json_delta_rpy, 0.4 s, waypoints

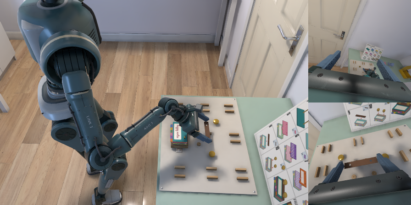R 491 -361 58, 72 -26 -65, -34 -94 0, 99. L 436 99 562, 72 -60 -36, -54 -80 27, 110. Base. Camera 105 -923 915, 19 66 -73, 95 -30 -1

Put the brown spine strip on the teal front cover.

{"right": {"position": {"x": -84.0, "y": 29.1, "z": 17.4}, "rotation": {"roll": 0.0, "pitch": -0.5, "yaw": -0.5}, "grip": 0.87}, "left": {"position": {"x": -0.2, "y": -0.1, "z": 0.1}}, "base": {"forward": -0.1, "left": 0.1, "turn_left": 0.0}}
